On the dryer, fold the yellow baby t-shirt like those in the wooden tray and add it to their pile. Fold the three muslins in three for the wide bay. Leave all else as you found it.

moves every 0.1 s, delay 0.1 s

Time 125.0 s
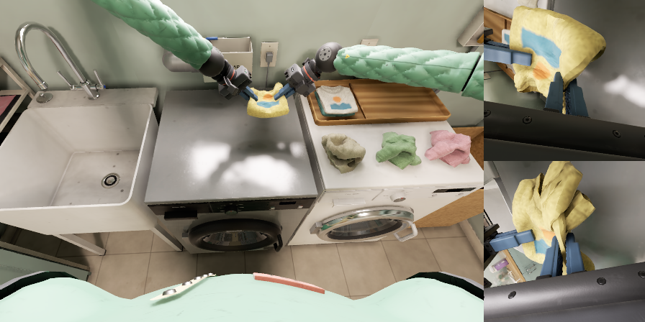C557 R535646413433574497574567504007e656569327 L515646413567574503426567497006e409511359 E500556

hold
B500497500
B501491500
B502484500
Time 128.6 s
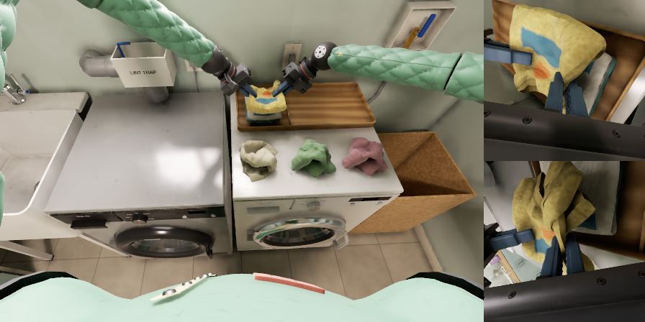C557 R535653425432574497574568504007e649574333 L515653425567574503426567497006e410522362 E500556

R500512516 L498511516e503535507
R499510511 L498511511e500534505
R499510507 L498511506500500499500e499533504
R499510503500500501500 L497510503501500498500e498530503
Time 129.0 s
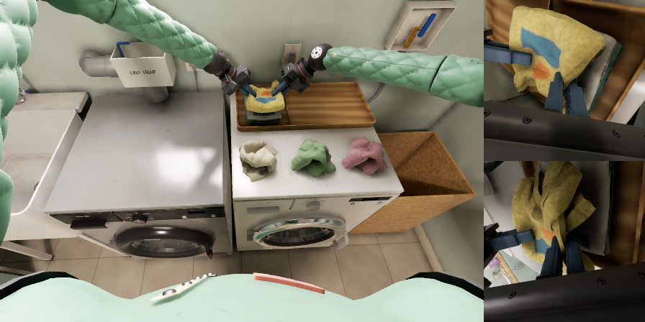C557 R535658431432574497574568504007e644577335 L515658430567574503426567497006e408532363 E500556

R500510502500500502500 L498510502501500498500e498532503
R500512501500500502500 L498511502501500498500e496535502
R500511502500501502500 L498511501500500497500e499532502
R500512501500501502500 L497512501500500497500e500529501
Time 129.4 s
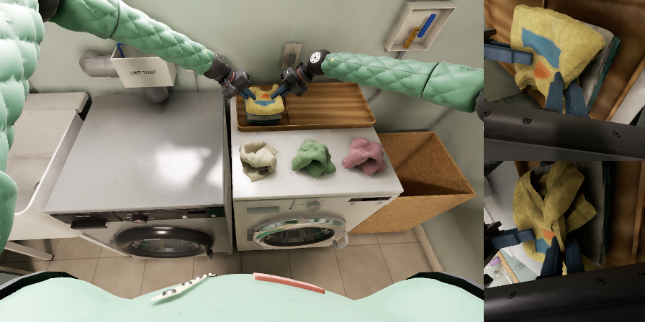C557 R535664432430571497571570503007e643582335 L515664431570572503428570497006e404541363 E500556

R500509501500500502500 L498509501500500497500e501527501
R500507501500500502500 L498508501501500498500e501526501
R500505500500500502500 L498505500501500498500e501522500
R499503499500500502500 L498503499500500498500
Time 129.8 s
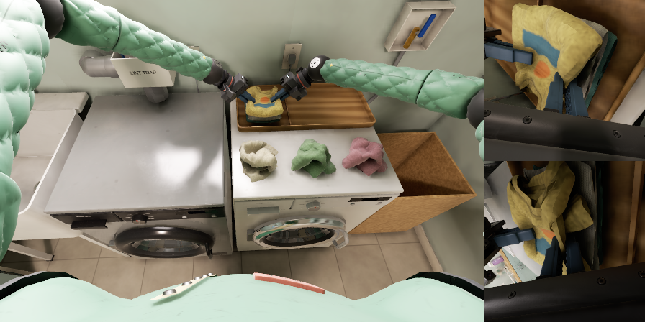C557 R535667433428569497569572504007e642585335 L515667432572570503430572497006e403546362 E500556

L498500499500500498500
hold
R500498499
hold
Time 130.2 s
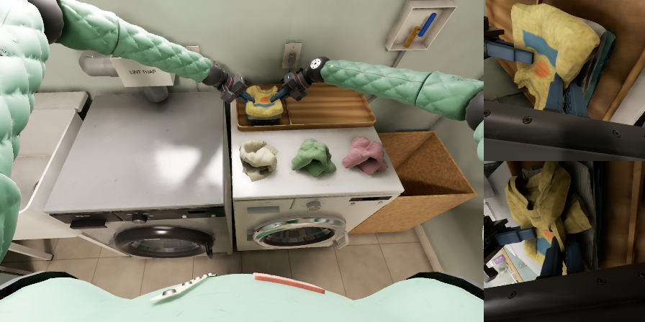C557 R535667433427568497568573504007e642587335 L515667432573568503432573497006e401549362 E500556

hold
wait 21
R500493499 L499493499
R500488499 L499488499
R500482499 L499481499
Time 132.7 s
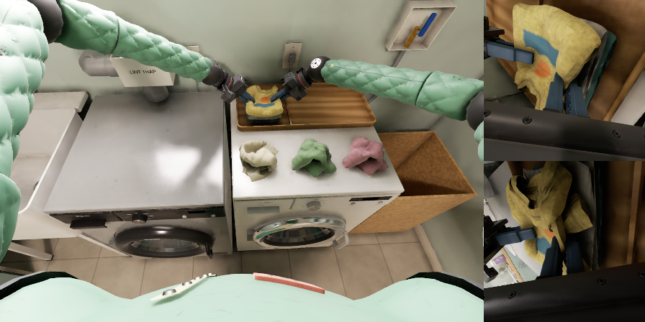C557 R535666433427568496568573504007e642586334 L515666432573568503432573497006e401549362 E500556

R500479499 L498479499
R500479500 L498480499
R500484501 L498484501
R500491503 L498490503
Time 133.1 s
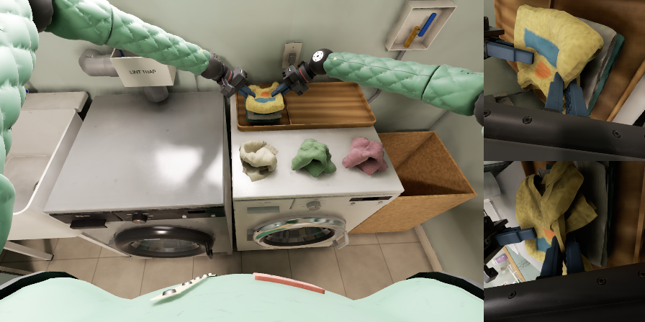C557 R535659433427568497568573504007e644582335 L515659433573568504432573497006e400542362 E500556

R499495507 L498496506
R499498511 L498498510
R499498512 L498499513
R499498510 L498499511
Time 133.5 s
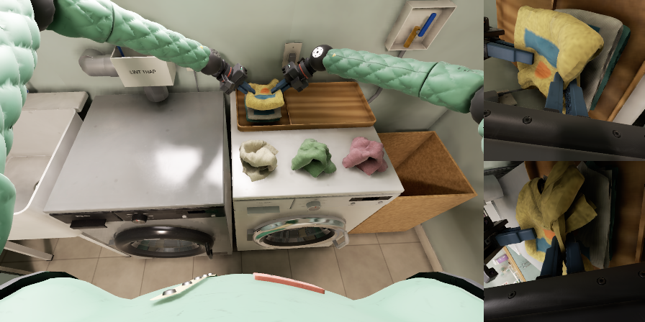C557 R535659437427568496568573504007e642582336 L515658436573568503432573497006e401543362 E500556

R500499507 L498499507
R500501503 L499500503
R500504499 L499503500
R500508497 L499507497
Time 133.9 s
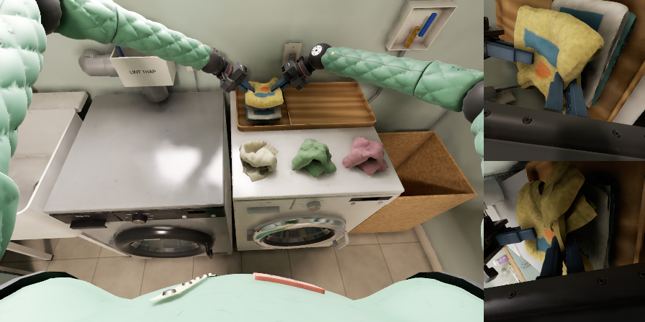C557 R535660440427568497568573504007e639584337 L515660439573568503432573497006e403545362 E500556

R500511496 L498510496
R500510496 L498510496
R499508495e488507505 L498509496
R500506494 L499506494
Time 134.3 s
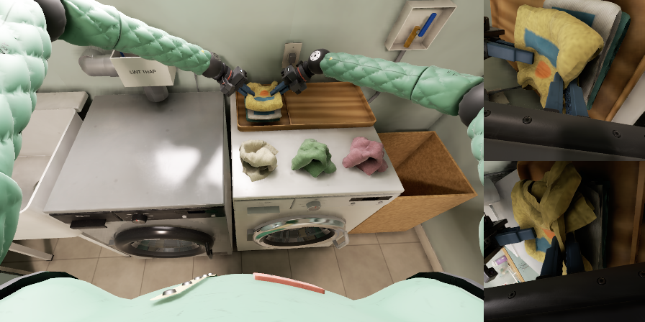C557 R535665438427568496568573504007e639586337 L514665438573568503432573497006e403549362 E500556

R500504492 L499504492
R500503490 L499504489
R500502489 L499502488
R501502488 L499502488
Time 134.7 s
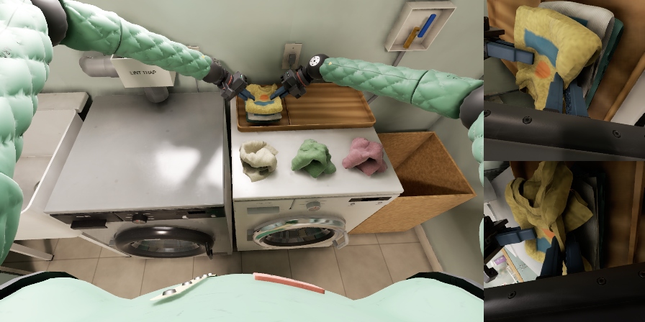C557 R535668435427568497568573504007e640587336 L515667434573568503432573497006e402550362 E500556

R501502489 L499502490
R500501491 L499501491
R499500493 L498500493
hold
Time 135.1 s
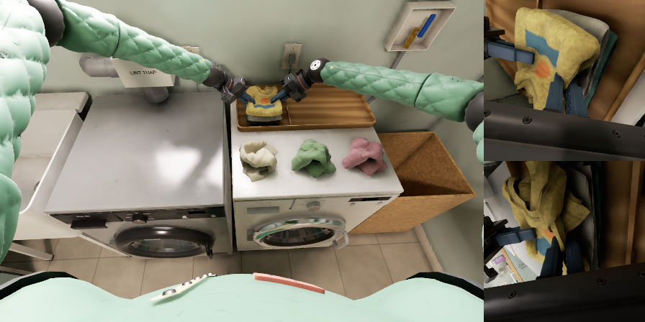C557 R535669433427568497568573504007e642587334 L515668431573568504432573497006e401550362 E500556

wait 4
R500498498
hold
hold
hold
R499497499500500500505 L499498499500500500503
R498496499500500500509 L500497499500500500510
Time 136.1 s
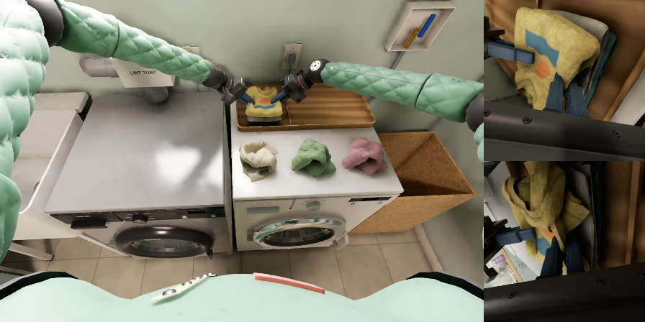C557 R535669432427568497568573504007e642587334 L515669431573568503432573497006e400550362 E500556

R497495498 L501495498
R496494498499500499512 L502494498500500500508
R496494498 L502494499
R496495499500500500500 L501495499
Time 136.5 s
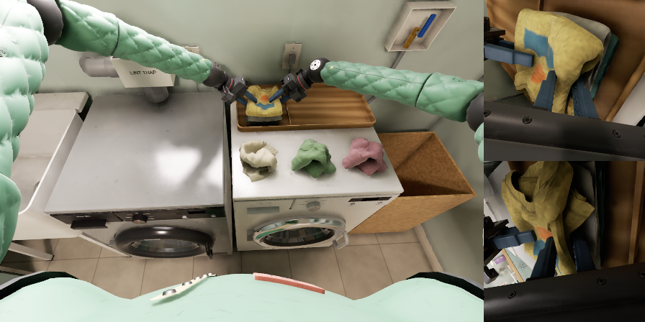C557 R534667432427568496568573503024e642586334 L516667431573568503432573497024e401549362 E500556

R499496499 L499496499
R502497499 L496497499
R507497499 L492497499
R510498499 L489497499
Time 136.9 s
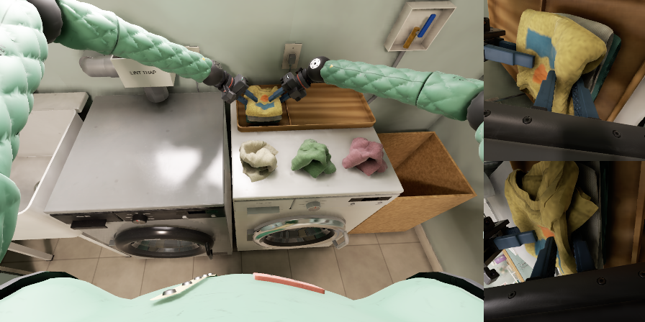C557 R534667432427568496568573503024e643586334 L515667431573568503432573497024e400549362 E500556

R512498500 L486498498
R513498500 L485498498
R513498499 L485498498e500505501
R513498499 L485498499e500505500
